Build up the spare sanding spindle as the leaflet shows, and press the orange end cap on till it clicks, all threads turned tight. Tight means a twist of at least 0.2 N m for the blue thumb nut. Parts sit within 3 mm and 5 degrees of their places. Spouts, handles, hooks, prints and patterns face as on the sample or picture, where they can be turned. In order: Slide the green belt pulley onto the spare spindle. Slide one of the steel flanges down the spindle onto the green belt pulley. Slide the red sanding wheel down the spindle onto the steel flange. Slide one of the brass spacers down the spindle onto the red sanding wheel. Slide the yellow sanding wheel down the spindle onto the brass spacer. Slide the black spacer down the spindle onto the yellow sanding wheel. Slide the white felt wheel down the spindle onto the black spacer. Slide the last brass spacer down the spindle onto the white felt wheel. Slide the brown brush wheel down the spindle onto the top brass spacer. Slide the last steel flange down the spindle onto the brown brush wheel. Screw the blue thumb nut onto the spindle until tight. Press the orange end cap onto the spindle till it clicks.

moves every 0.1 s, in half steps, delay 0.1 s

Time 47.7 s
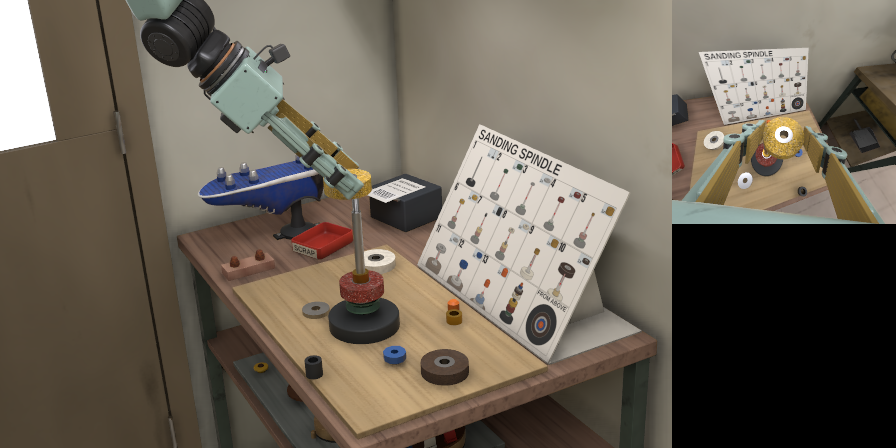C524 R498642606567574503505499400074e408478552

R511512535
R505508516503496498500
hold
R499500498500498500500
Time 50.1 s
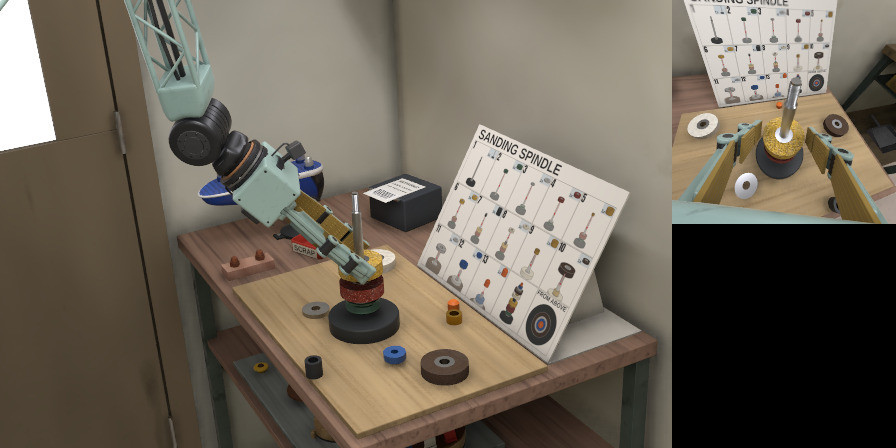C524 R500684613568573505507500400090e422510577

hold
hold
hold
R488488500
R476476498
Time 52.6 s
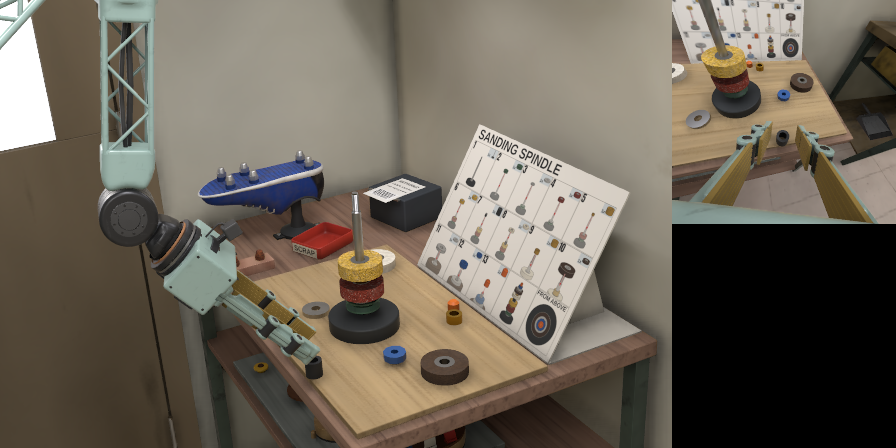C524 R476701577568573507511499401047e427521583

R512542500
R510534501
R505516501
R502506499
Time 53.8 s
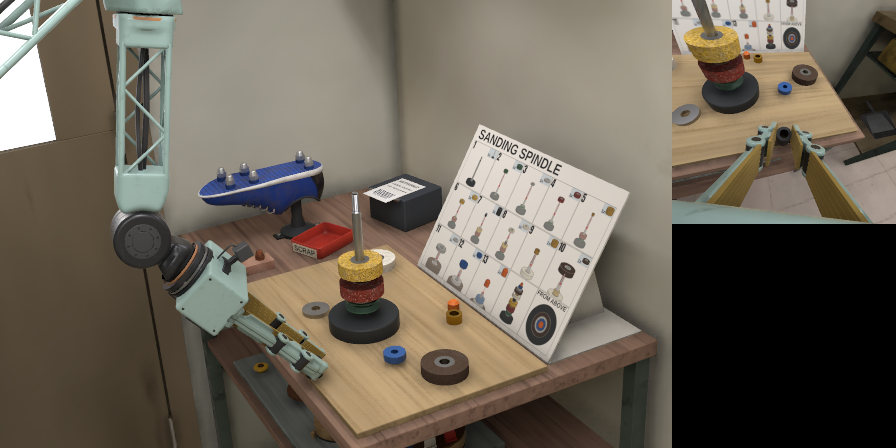C524 R479710577568573508511500401027e432531585

hold
hold
R500484500
R501464502
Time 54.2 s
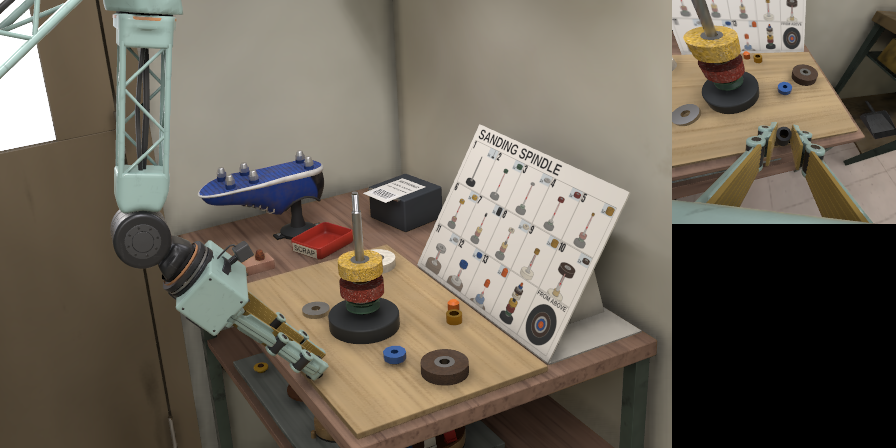C524 R479710577568573508511500401026e432531585

R504438507500498500500
R512420516
R517408525
R519404533500498500500
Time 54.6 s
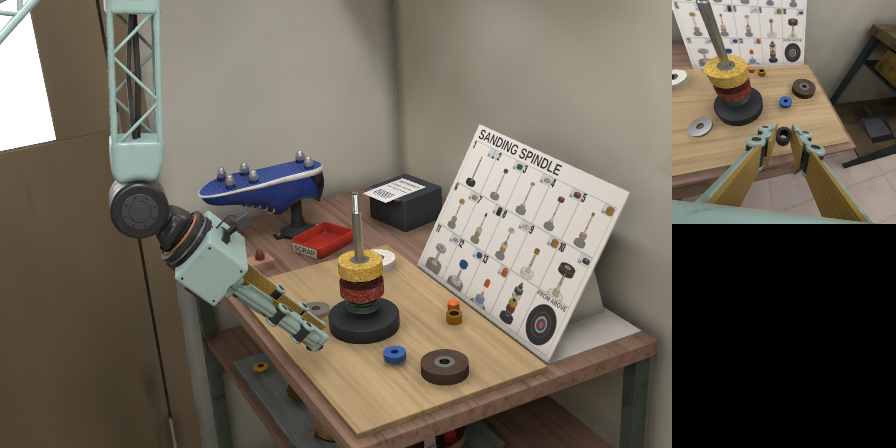C524 R480695580568573509513500401026e428518579

R523406540
R526406541500498500500
R526408541500498500500
R526408541502496499500
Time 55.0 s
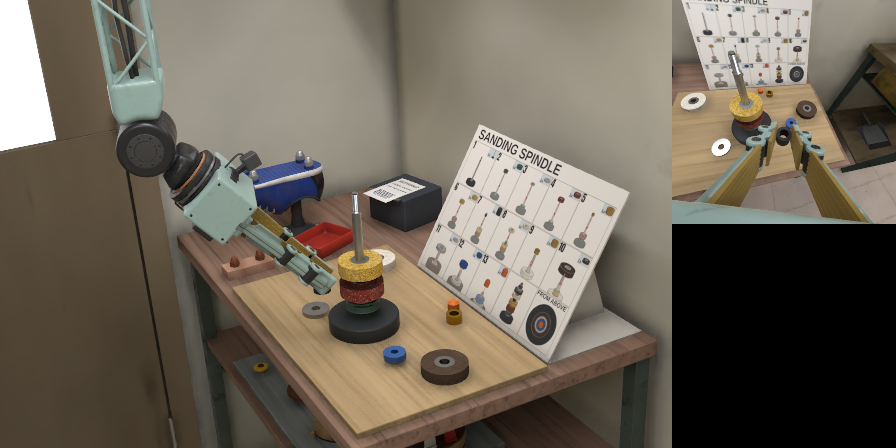C524 R485674588567574509514500401026e420497567

R527408542501496497500
R528410544501496497500
R529414550
R532422555502498499500
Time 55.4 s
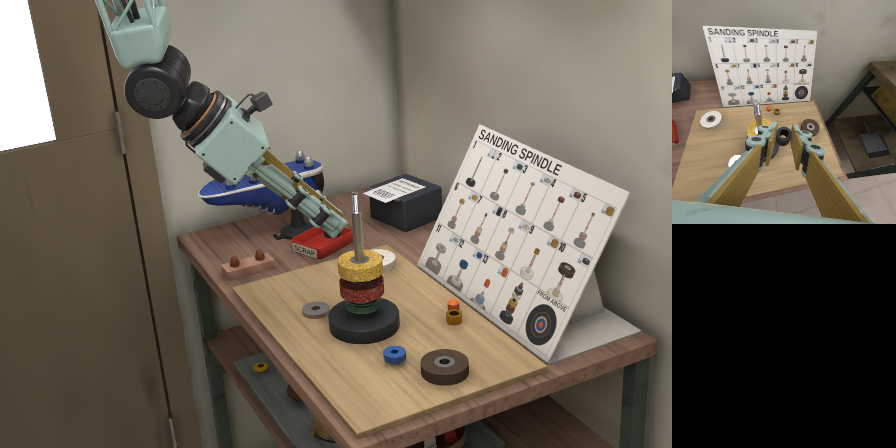C524 R491655597567574511516500401026e412483556

R536440562
R539460563501496497500
R530484552
R519500533
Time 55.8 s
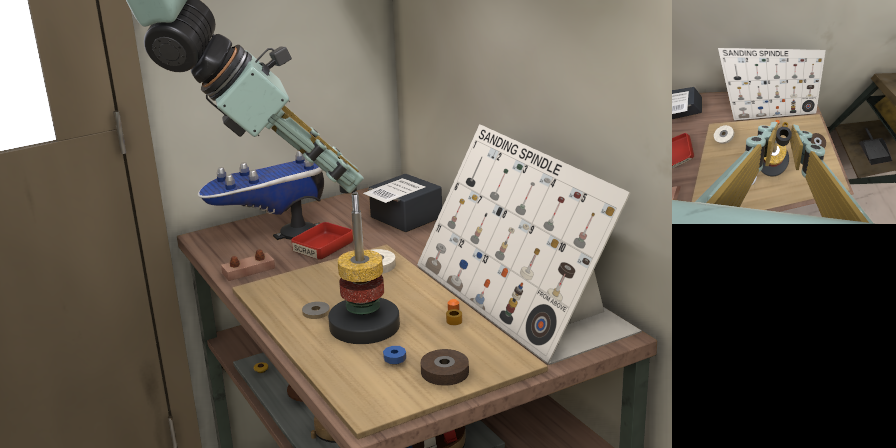C524 R499643610566574511517499402026e409478552

R509504516
hold
hold
hold
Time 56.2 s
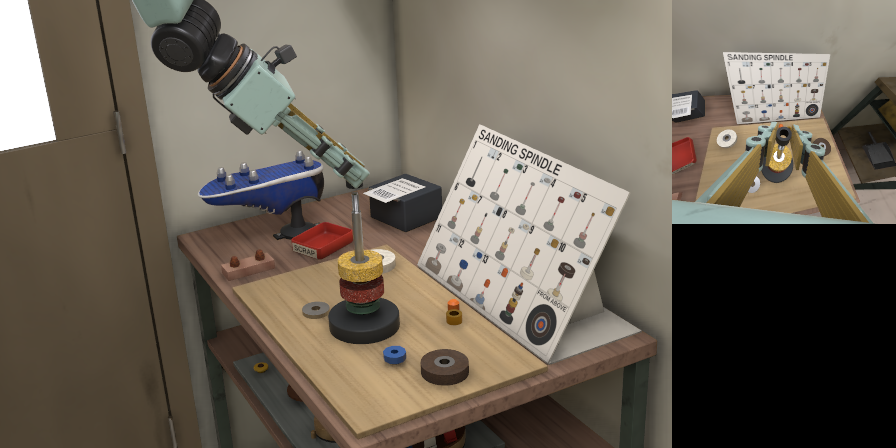C524 R500644613567573512518500402026e410480554

hold
hold
R500514500
R500528500
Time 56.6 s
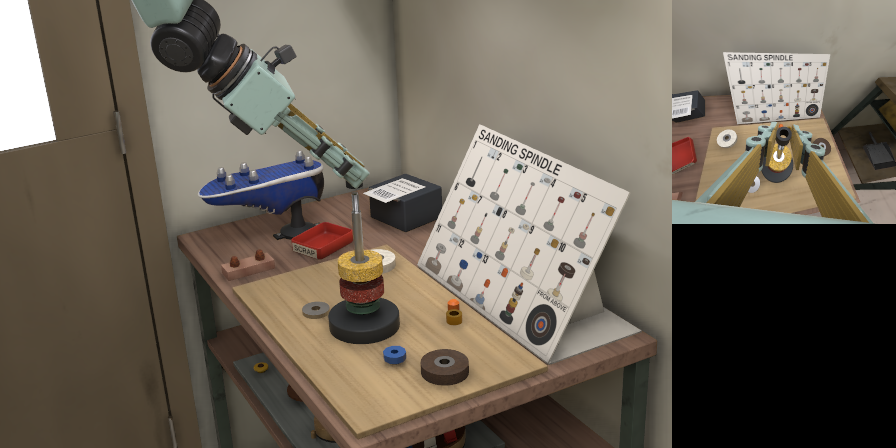C524 R500644613567573512518500402026e410480554

R500538500
R498540501
R500540500
R500544500
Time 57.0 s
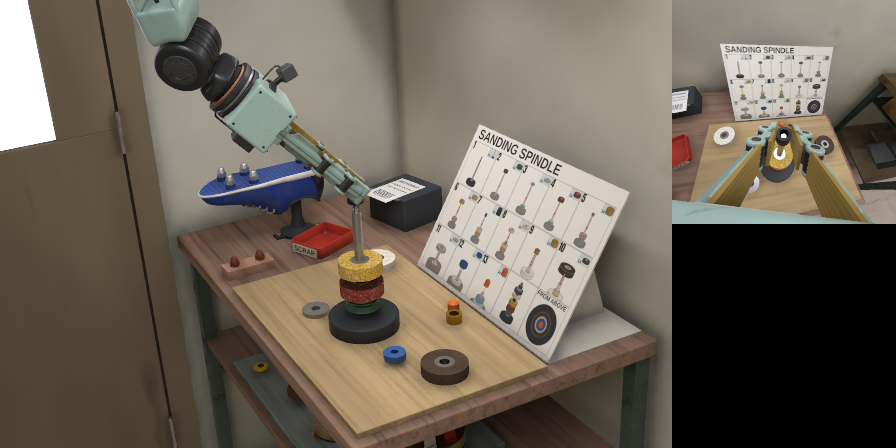C524 R500652613568573512518500402026e413485558

R500558500
R500572500
R500582500
R498578501
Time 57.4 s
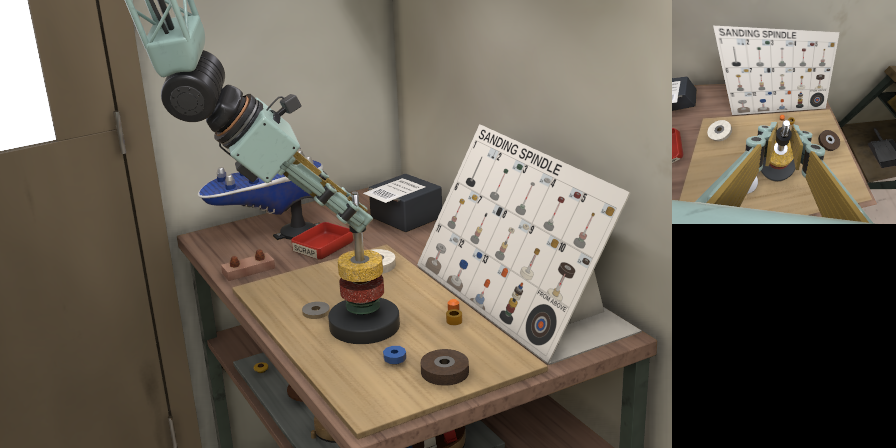C524 R500666613568573512518500402027e417493565

R500560500
R500538500501500502515
R500516500
hold
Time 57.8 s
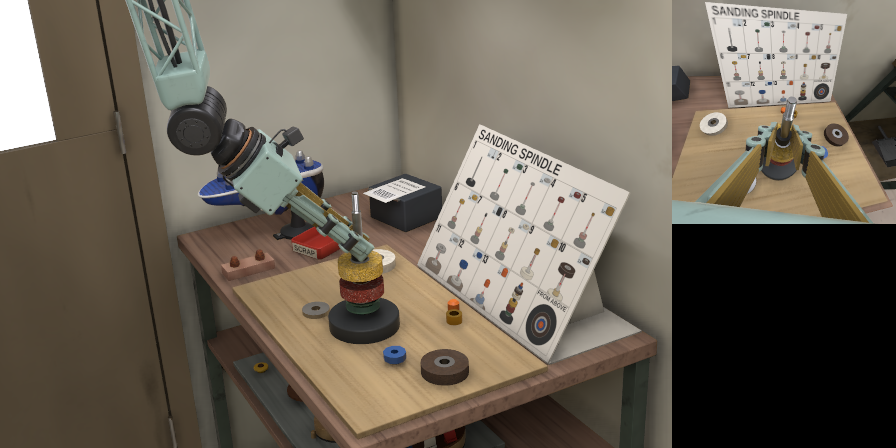C524 R500677613568573512518500402026e422504572

R499502498
hold
hold
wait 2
R490488499
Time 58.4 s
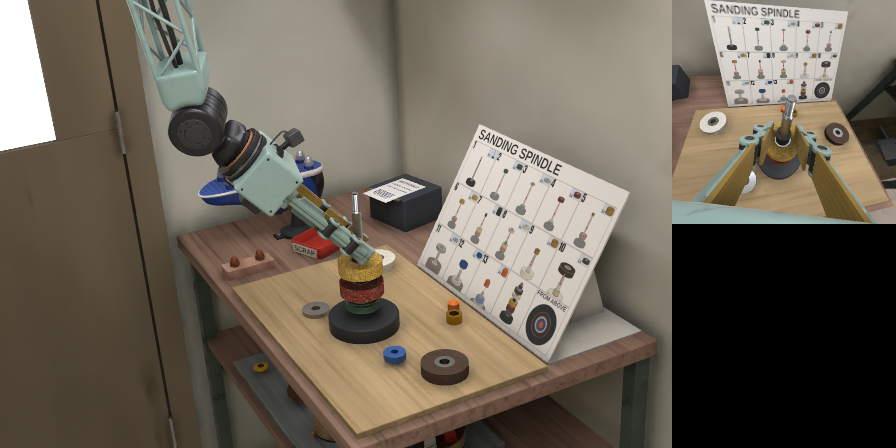C524 R500678613567573512518500402042e422504572

R480478498
R469472495
R466476497
R455488505499498498500
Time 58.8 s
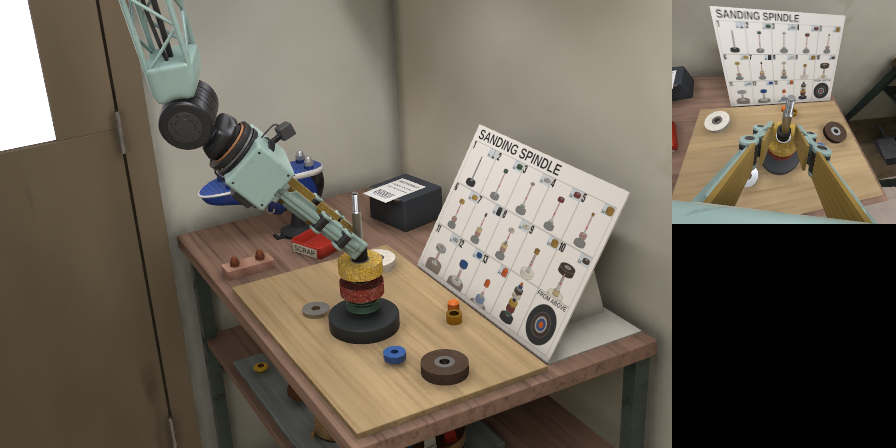C524 R496674613567573513518501402042e419500571

R447500521
R456514548499498498500
R473522573499496498500
R494530586501494497500
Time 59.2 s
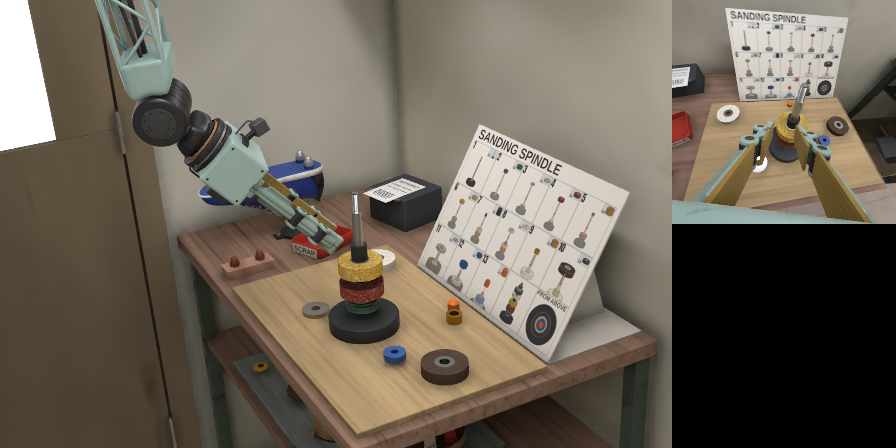C524 R486673618568572514520500402042e411499575

R509530592501494497513
R522530591502494496500
R527530591502492496530
R534532587504492495500
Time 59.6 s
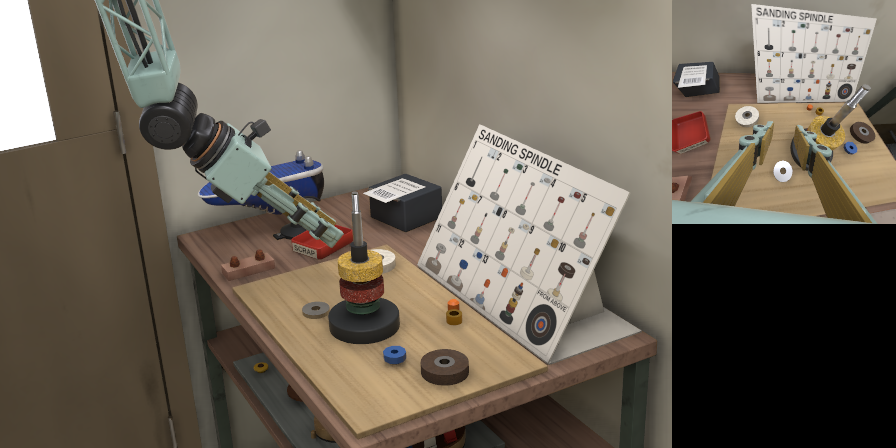C524 R488679637569571515523499403045e409510585

R537532585504492495531
R541536583504490495500
R542538577504492495509
R542540568504492495500
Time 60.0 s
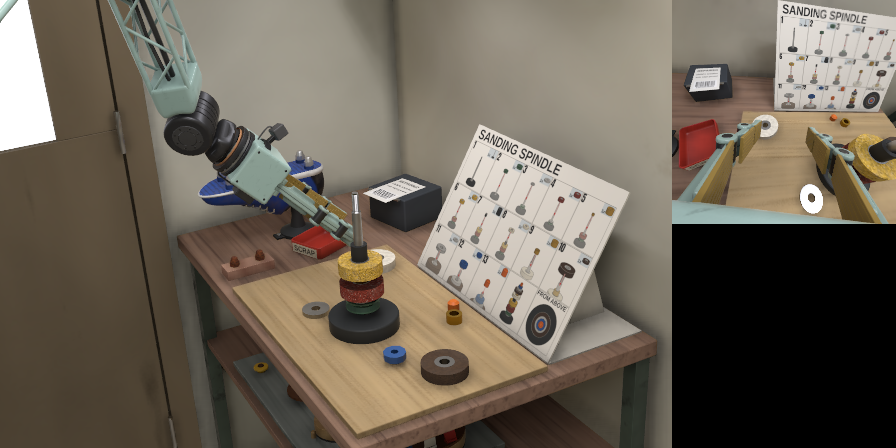C524 R495687656570569518527498404088e412523592

R538540559505492497500
R529532539505494497500
R518522520
R508512507
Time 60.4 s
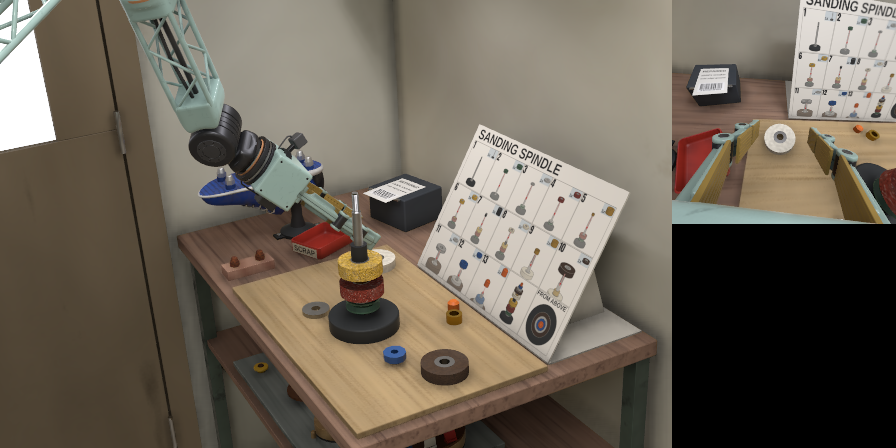C524 R502695668570568521530499404095e416536597

R505504501
hold
hold
R505514501
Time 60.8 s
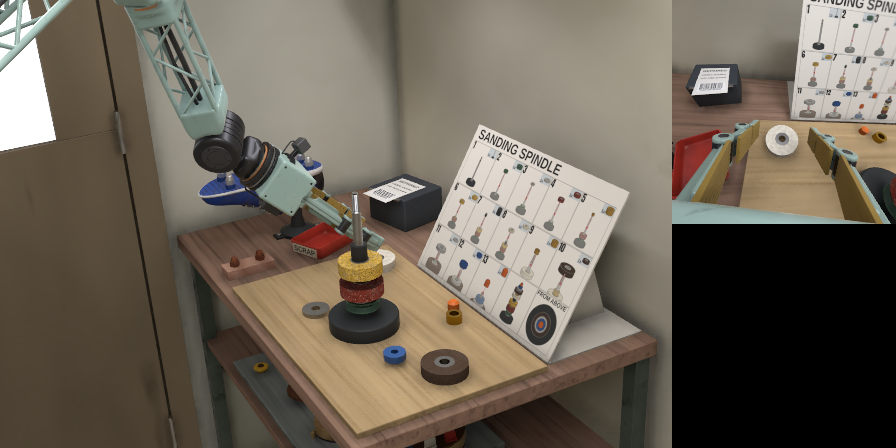C524 R503697669571567522531500405095e417538598

R511530503500500500497
R515546505
R515548505502498499493
R515540505
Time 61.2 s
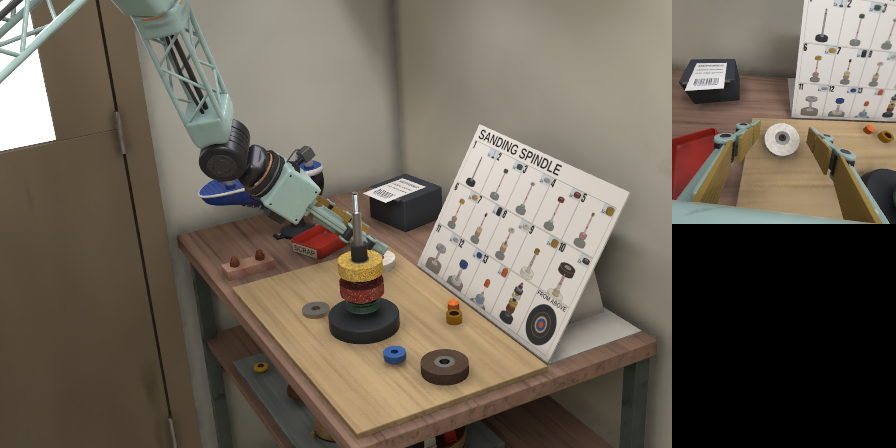C524 R505703669571567522530499405092e419543599

R511534503
R505516501
hold
R500500500500500500500
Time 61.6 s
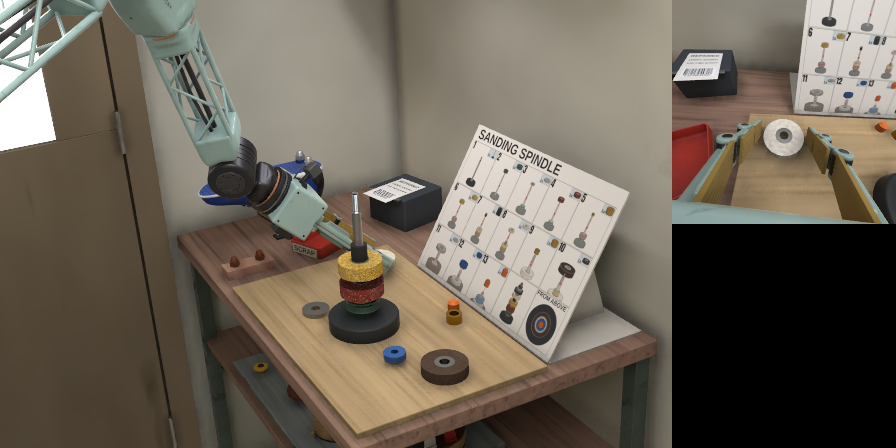C524 R508710670571567523531500405088e421550601

R500500500500500500483
hold
hold
hold
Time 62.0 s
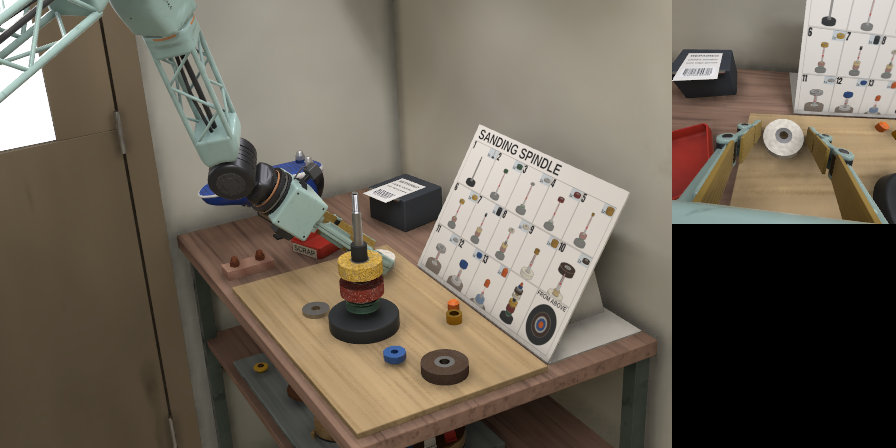C524 R508710670571567523531500405088e421550601

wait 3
R500500500500500500495
hold
hold
R500484500
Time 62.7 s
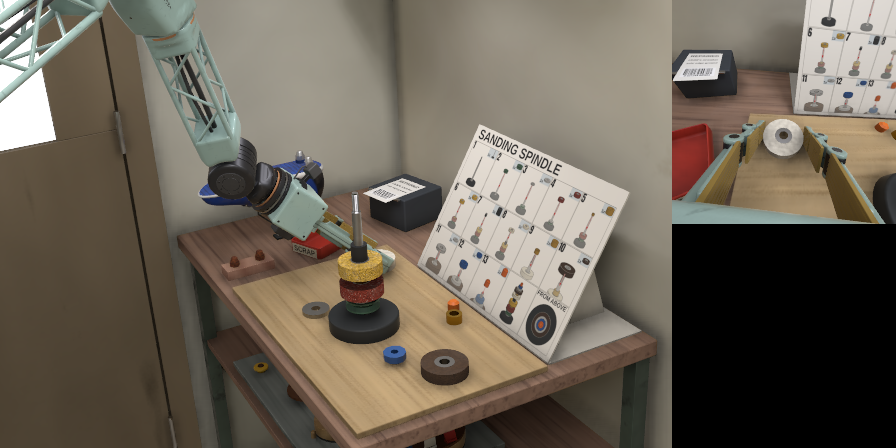C524 R508710670571567523531500405074e421550601

R499464498
R498436489498502501500
R499418478498506501500
R495408464499508503500
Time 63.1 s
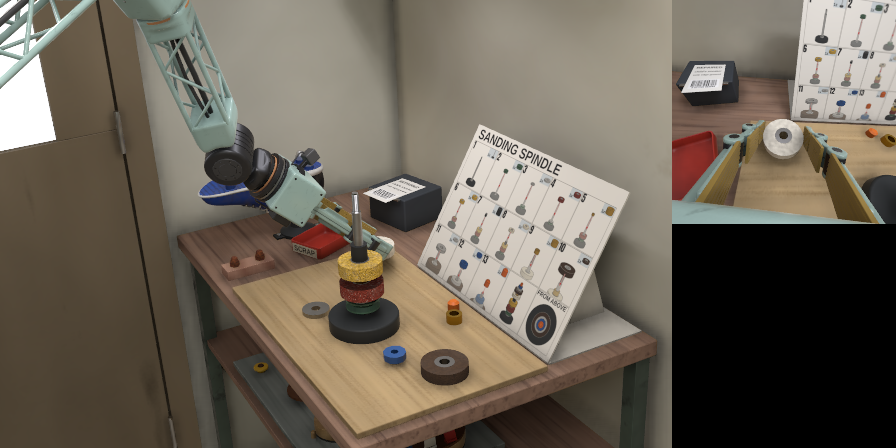C524 R507700669571566523531500405074e420543598

R495406455498510501500
R495408447498510501500
R496410445497510499500
R496410440497512499500
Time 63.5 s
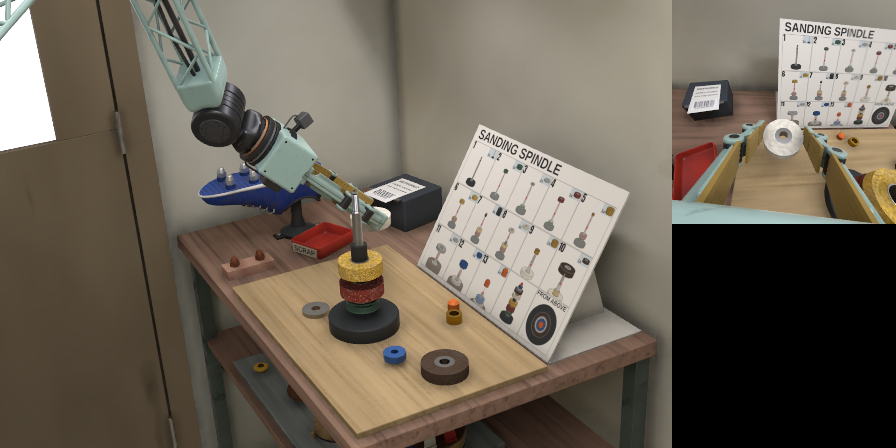C524 R506680659572567520526501403074e417524590

R495410438497512499500
R494414437498512501500
R494416437498512501500
R492416433497512499500
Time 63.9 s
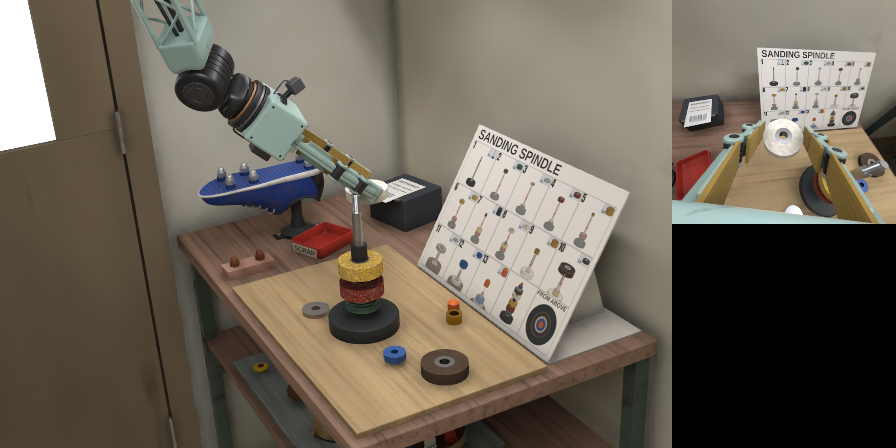C524 R505661646573567515520501402074e413507580

R490420430497512499500
R490430423497512499500
R491442415497512502500
R489468412497510502500
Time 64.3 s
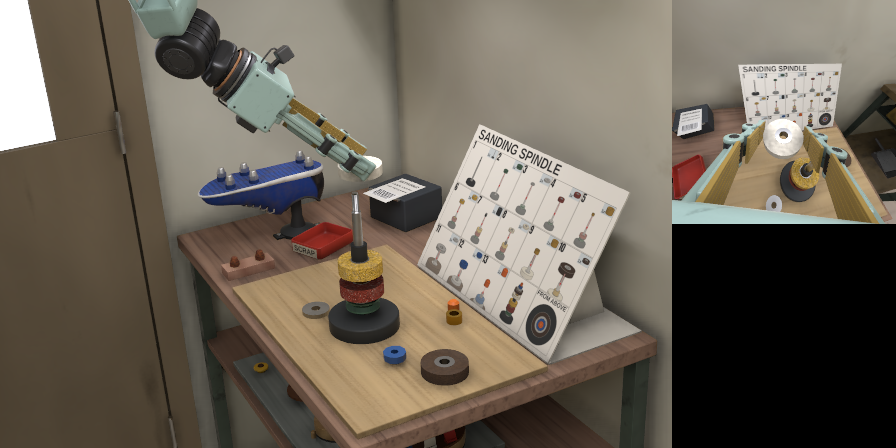C524 R502645630574567511513501401074e408491568

R486490416497508499500
R489508437497508499500
R494516462
R499512482
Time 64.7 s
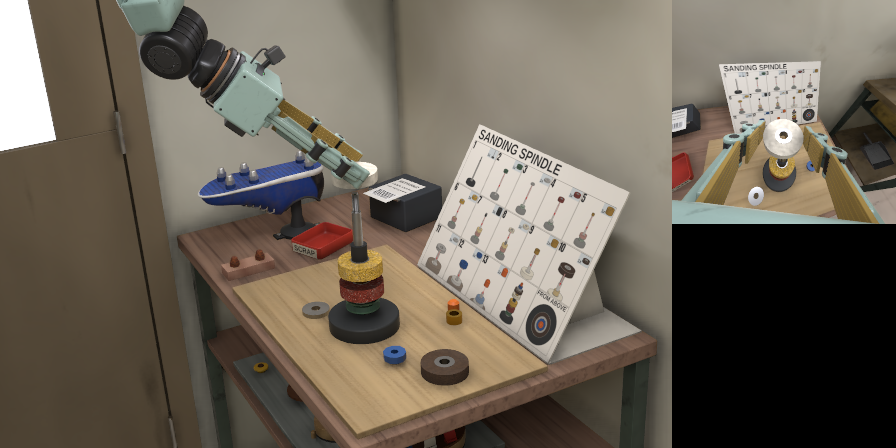C524 R500643615574567507509501400074e407483560

hold
hold
hold
R500512500
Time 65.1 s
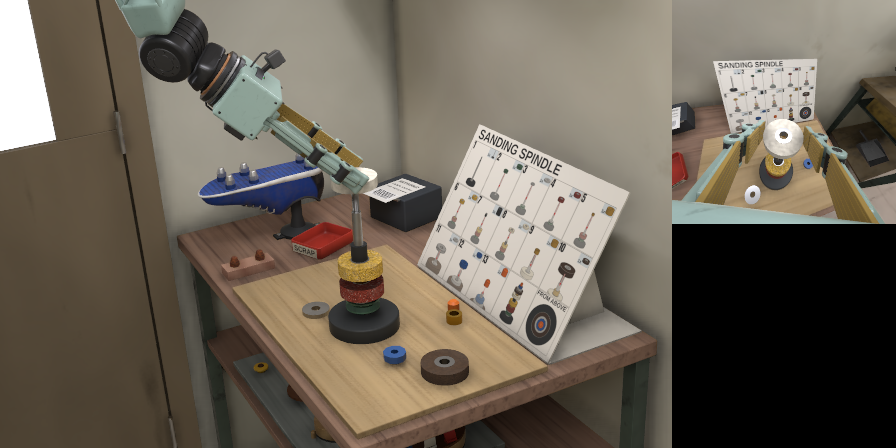C524 R500644614574567505508500400074e408484560

R497524499
R500532500
R500536500
R500536500
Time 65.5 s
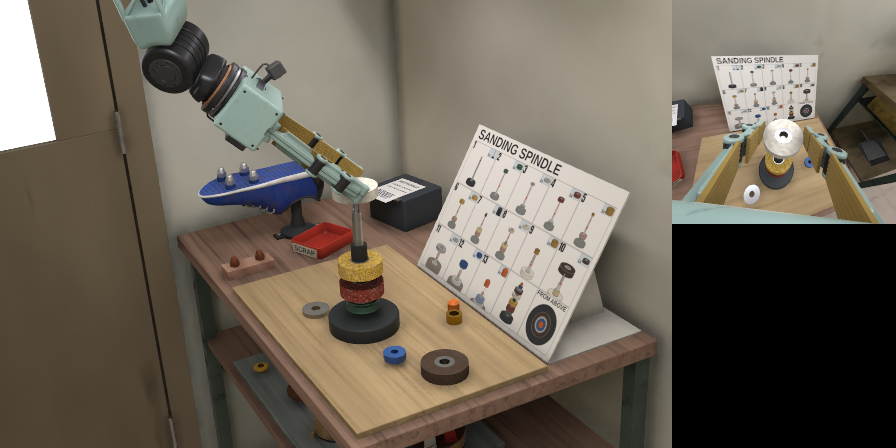C524 R500649613574567505507500400074e409487563

R500536500
R497542499
R500550500
R500558500
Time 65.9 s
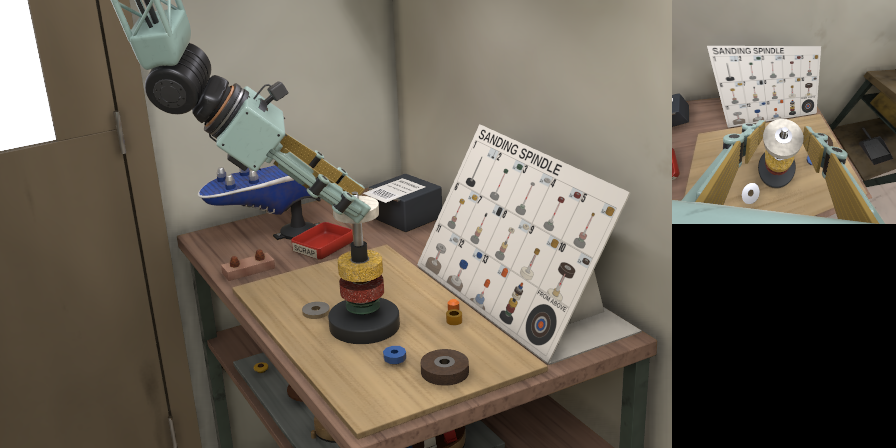C524 R500658613574567505507500400074e412492567

R500560500
R498548501
R500530500500500500515
R500512500
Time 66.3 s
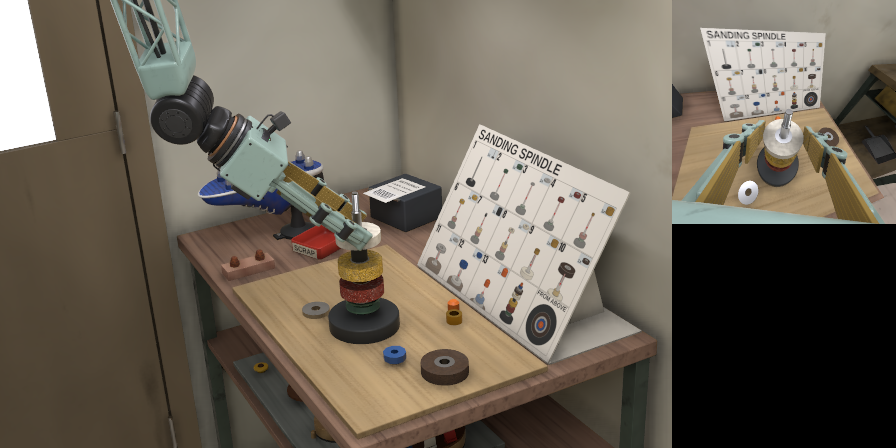C524 R500670614574567505508500400074e416502574

hold
hold
R500500500
hold
hold
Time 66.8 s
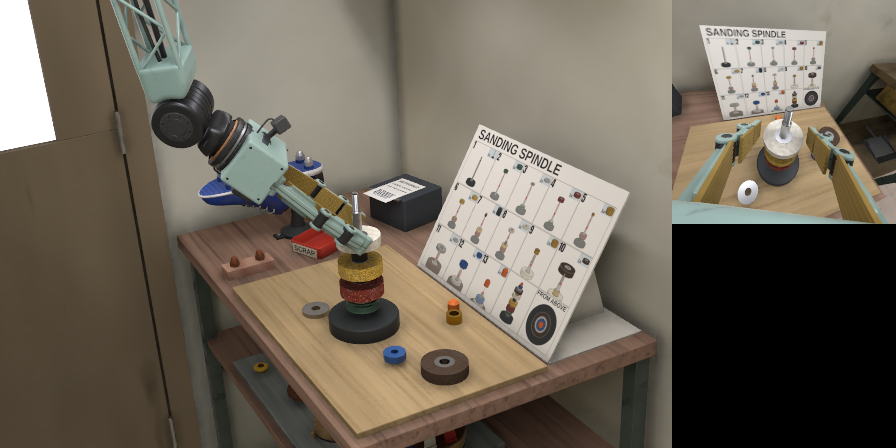C524 R500670614574567505507500400090e416503575

R490490499
R478480499
R476472498
R488476495
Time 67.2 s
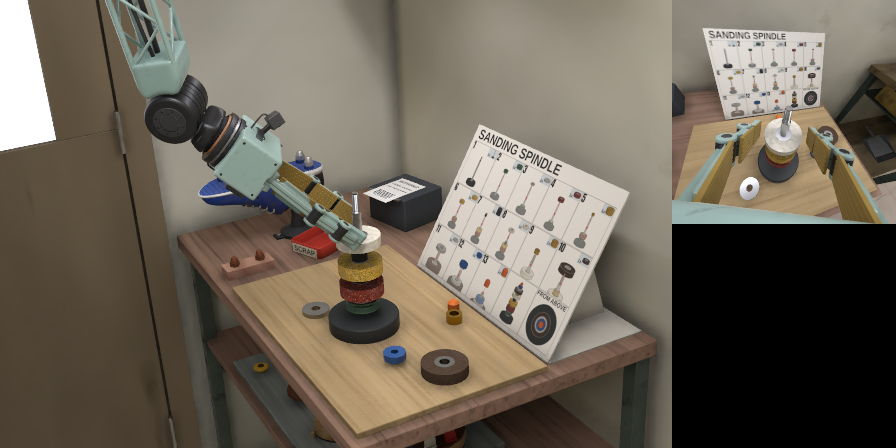C524 R497667613574567506508500400090e414501574

R518482494500508504500
R547484494500518507500
R570490494499526510500
R578494495502528511500
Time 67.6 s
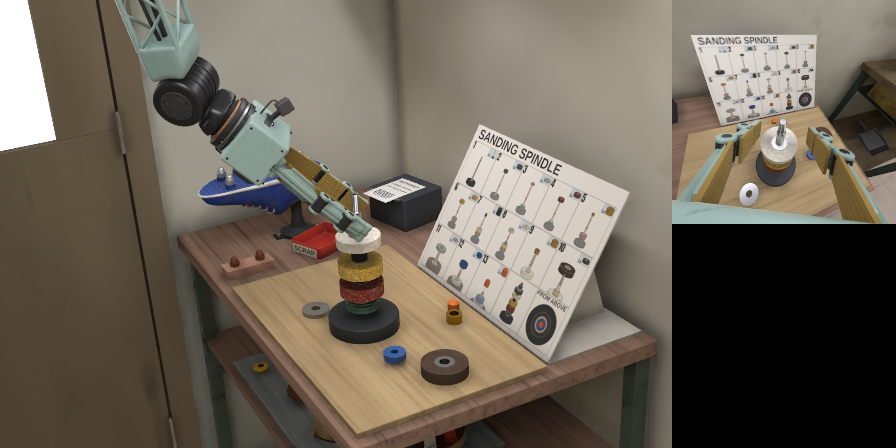C524 R503664612572569499499500400090e414498571

R579500496502530511500
R574504497502532511495
R567514501503532510500
R565520502505530509487
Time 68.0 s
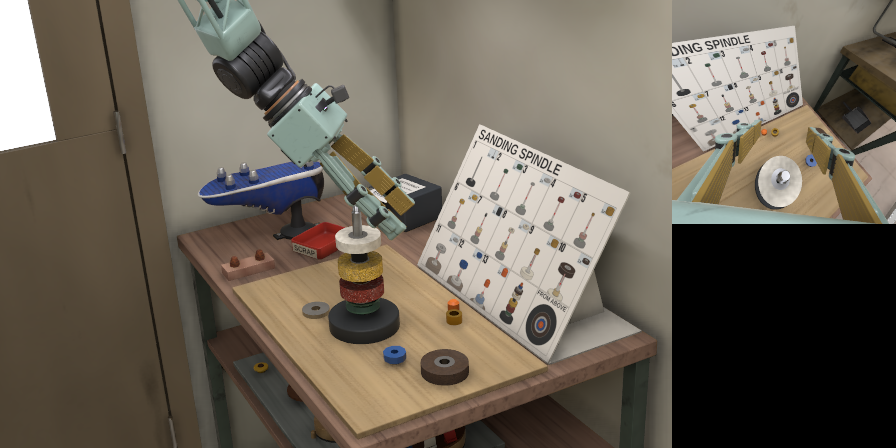C524 R519664611563576483475499403088e424503570

R560530505505530509500
R555538508505530509489
R546550508507528508500
R537558509508528507488
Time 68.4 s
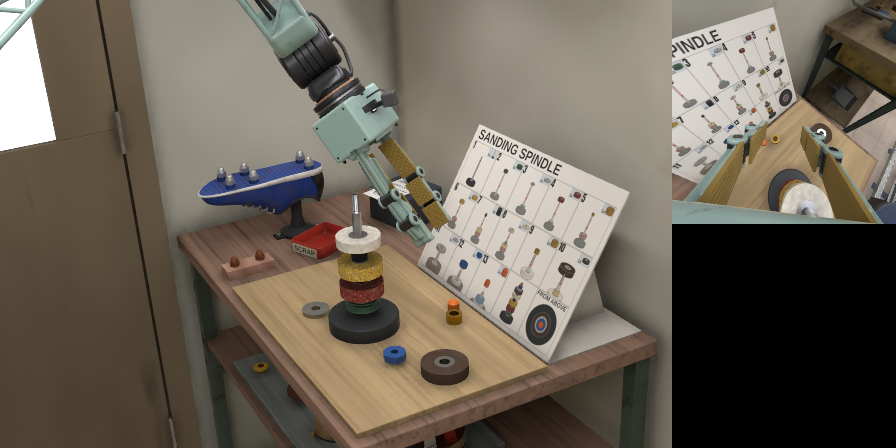C524 R532671613551581472453499412065e436516572

R530566508508530507500
R523572508508530507492
R517574502508526507500
R512570497507522505500
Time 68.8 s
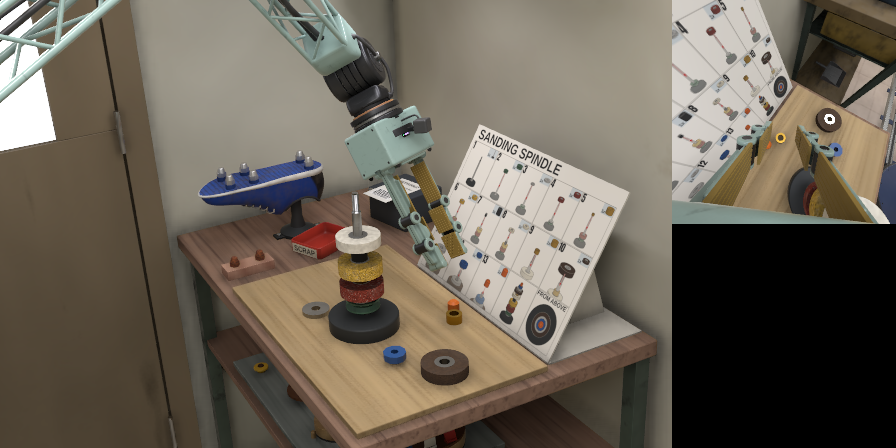C524 R538686614537586465433499426048e446534576

R508554498508516502500
R503536498505510501500
R502514499
R502506499502500499500
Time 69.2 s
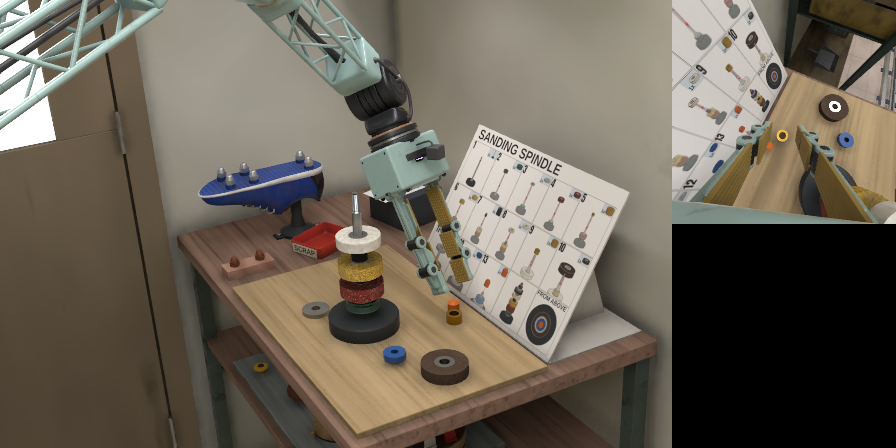C524 R539696614531588464425499434048e452545577

hold
hold
R503516498
R503534494500500500496
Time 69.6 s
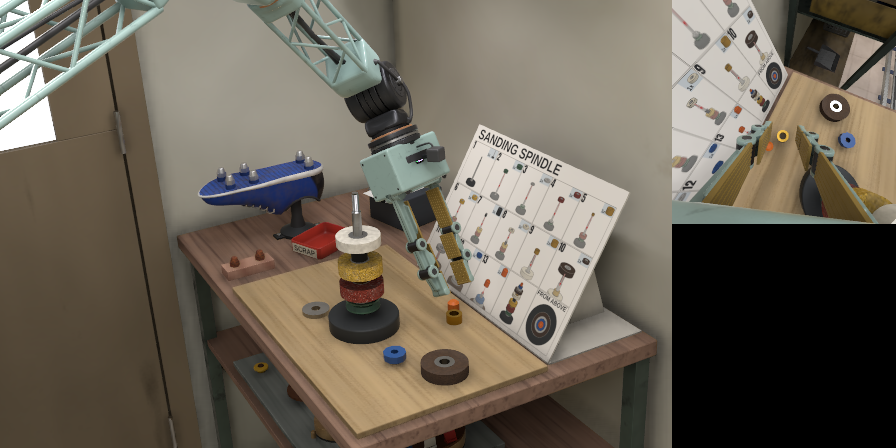C524 R539696614531588465425500434048e452545577

R505548493
R507546492502500499492
R505542493
R503534494
